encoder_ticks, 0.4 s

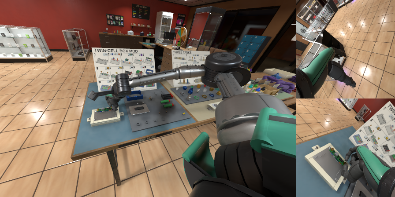R joints 121 58 -120 118 56 -59 75, 534 -194 35, 5 1 -100, 100 -4 5, 4, tips 17 33 105, 21 60 107, 7 44 72, -10 41 65, -21 40 59. L joints 109 68 -61 106 69 -112 58, 477 360 297, 0 0 -100, -85 -53 0, 96, tips 15 12 123, 21 -106 124, 4 -106 125, -13 -107 122, -28 -104 102. Torso joints 233. Base. Head -40 30. Camera 130 -58 400, 59 -56 -59, -64 -76 9
3420,2705,682,3393,2682,1382,2907,4,17,33,105,21,60,107,7,44,72,-10,41,65,-21,40,59,3290,2819,1358,3256,2830,779,2706,96,15,12,123,21,-106,124,4,-106,125,-13,-107,122,-28,-104,102,233,0,0,2048,1589,2389

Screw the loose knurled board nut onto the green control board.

3420,2705,682,3392,2682,1382,2907,0,11,39,105,25,52,107,7,44,72,-10,41,64,-21,40,59,3290,2819,1358,3255,2830,779,2706,96,15,12,123,21,-106,124,4,-106,125,-13,-107,122,-28,-104,102,233,0,0,2048,1590,2389
